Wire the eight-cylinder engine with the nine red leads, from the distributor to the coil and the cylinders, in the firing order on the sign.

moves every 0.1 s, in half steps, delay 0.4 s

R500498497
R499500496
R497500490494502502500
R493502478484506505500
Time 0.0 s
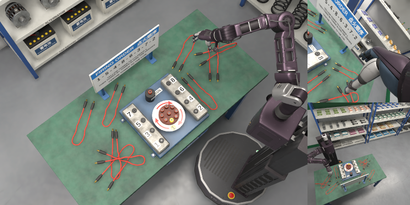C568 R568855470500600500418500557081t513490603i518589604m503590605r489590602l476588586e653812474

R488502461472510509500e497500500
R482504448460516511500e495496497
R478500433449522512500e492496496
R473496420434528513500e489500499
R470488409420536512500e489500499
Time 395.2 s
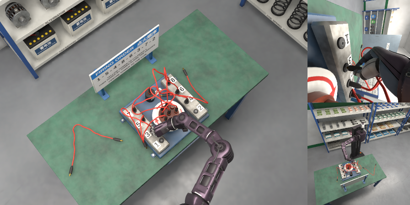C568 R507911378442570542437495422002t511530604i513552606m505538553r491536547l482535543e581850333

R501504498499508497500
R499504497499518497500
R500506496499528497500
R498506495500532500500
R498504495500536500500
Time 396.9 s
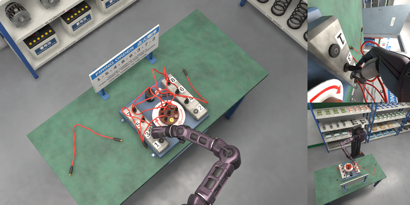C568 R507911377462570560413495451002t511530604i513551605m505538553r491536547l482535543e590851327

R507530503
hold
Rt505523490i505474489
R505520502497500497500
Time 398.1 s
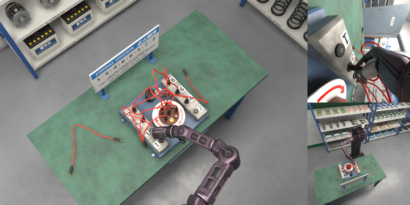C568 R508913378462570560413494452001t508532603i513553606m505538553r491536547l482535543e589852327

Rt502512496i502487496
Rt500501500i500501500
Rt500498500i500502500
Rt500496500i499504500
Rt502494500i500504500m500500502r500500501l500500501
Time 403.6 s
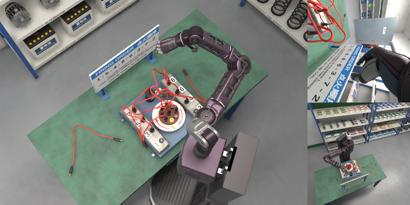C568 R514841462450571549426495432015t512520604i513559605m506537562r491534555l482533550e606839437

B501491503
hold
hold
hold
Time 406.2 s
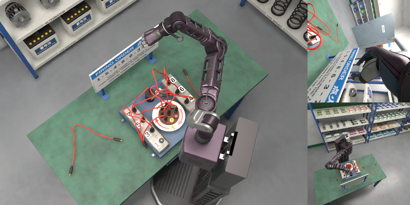C568 R496834457463590524425486435015t512520604i513559605m506537562r491534555l482533550e578840459

R435494411466504470500e432442491
R426504386465506461500e421434485
R429514377466508455500e423426476
R442526373472510454500e425430470
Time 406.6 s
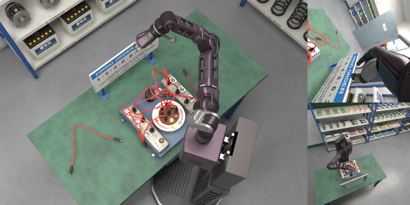C568 R490832448472595511424485437015t512520604i513559605m506537562r491534555l482533550e570833459

R453536373476512451500e422444467
R465548373485514450500e418460465
R472558375490516452500e417472463
R480568377497518452500e419476460
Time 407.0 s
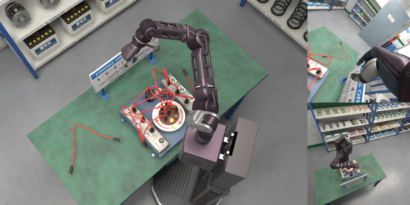C568 R478834425500600491418495443015t512520604i513559605m506537562r491534555l482533550e554820455

R489576381503520453500e421480456
R498586387509522456500e422482450
R505594394514524460500e425486446
R511602402519524464500
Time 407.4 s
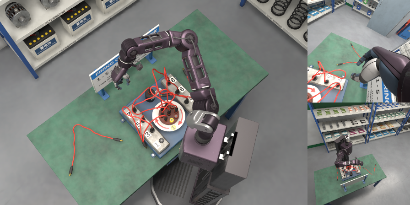C568 R473844401531593482414519452015t512520604i513559605m506537562r491534555l482533550e538813447

R516610411526524466500
R519618423528524473500
R520624432531526478500
R521628444530524483500
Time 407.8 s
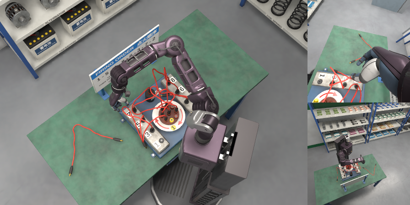C568 R474862381553583483418546467015t512520604i513559605m506537562r491534555l482533550e523810437

R522630453530524488500
R520632461532522491500e433548429
R520634465533522493500e434584443
R522626476529518493500e447608466
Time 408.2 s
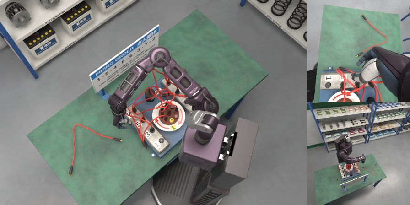C568 R478885368564576489424564491015t512520604i513559605m506537562r491534555l482533550e509812423

R527614487521514496500e466618491
R531590499512508497500e484592505
R530566506e496564512
R523538506e503536515
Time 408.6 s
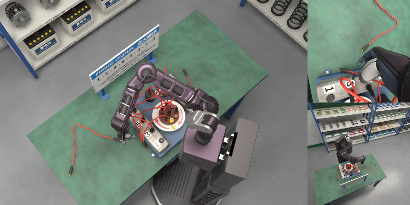C568 R482910362568573496428568515015t512520604i513559605m506537562r491534555l482533550e497826412

Re502516506
hold
hold
hold
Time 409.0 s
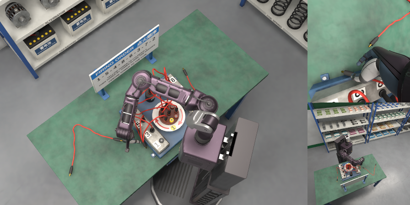C568 R487924363569572497430568521015t512520604i513559605m506537562r491534555l482533550e495840414

hold
hold
R500500500
hold
hold
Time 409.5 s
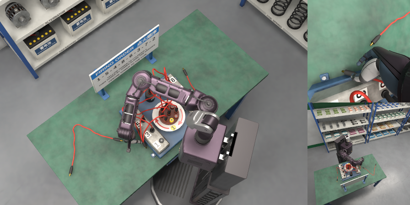C568 R488924363569572497430568521015t512520604i513559605m506537562r491534555l482533550e495840414

hold
R512510497500502500500t500502500i500498500
R521520496t501507499i501493499m500500499e503528508
R529528498499502498500t500503500i500497500m499500500e506540517
R530528502497502499500t501508498i501493498m500500499r500500499l501500499
R524520508t500498500i500502500m500500501r500500501l501500500
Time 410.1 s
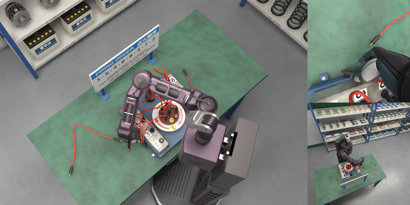C568 R488925363569572497430568521015t512520604i513558605m506537562r491534555l482533550e495841414

R518514510
R510506508i499504501r500500501l500500501
Rt500498501
hold
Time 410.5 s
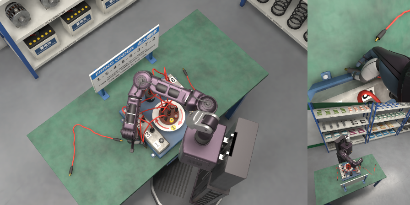C568 R493930364569572495430569521005t513527603i514552604m505537562r491534555l482533549e497847417

Rt500504500i500496500
Rt500505500
Rt500505500i500496500
Rt500504500i500496500
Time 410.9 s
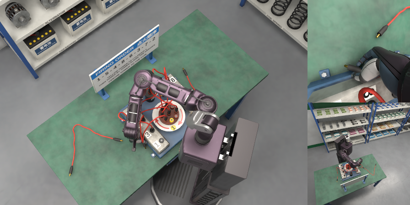C568 R494930365569572495430568521012t513522604i513556605m505537563r491534556l482533550e497847418

Rt500504500i500501500
Rt500503499i501497499m500500499
Rt501509497i502490497m500500498r500500498l500500499
Rt501514495i502485495m500500497l500500498
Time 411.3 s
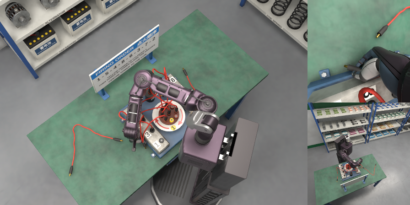C568 R494930365569572495430569521005t513527605i513553605m505537563r491534556l482533550e497847418

Rt501515495i502485495r500500497
Rm500500497l501500498
Rr500500498l501501498
Rm500500497r500500498
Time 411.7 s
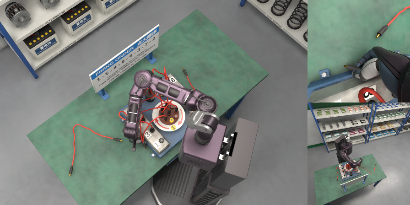C568 R494930365569572495430569521003t513528604i513551605m505537561r491534554l482533549e497847418

Rr500500498l500500498
hold
Ri502486495m500500497r500500498l500500498
hold
hold
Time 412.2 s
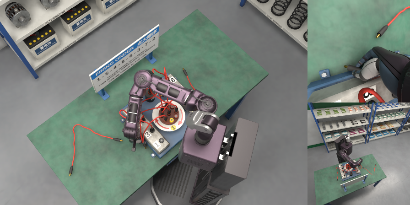C568 R494930365569572495430569521003t513529604i513550605m506537557r492534552l483534546e497847418

Rm500500498r500501498l500501498
Rt502516495m500501498
R503482501t502521492i504480492r500501498
R503460501t502522491i504479491
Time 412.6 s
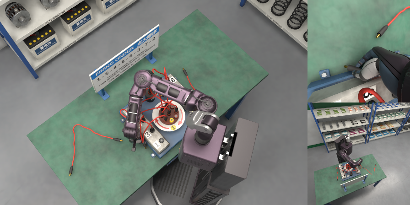C568 R494930365569572495430569521003t513529604i513550605m506537554r492534550l483534545e497847418

R503428501503492501500r500501499
R502404499505480504500t502522491l500501500e504412495
R501390497507464507500e504392481
R502390496508452509500e509394477
R504396499509444511500e518396476
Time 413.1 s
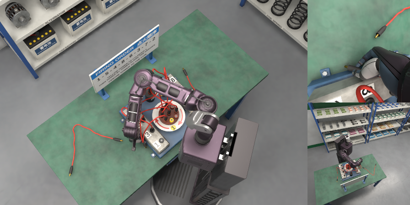C568 R494926365569572495430569521002t513530604i513550605m506538553r492535548l482535543e498843420

R504398502510442512500e526396474
R504398502510442512500e533404481
R506398501509442513500e543406486
R507398503507442515500e557404492
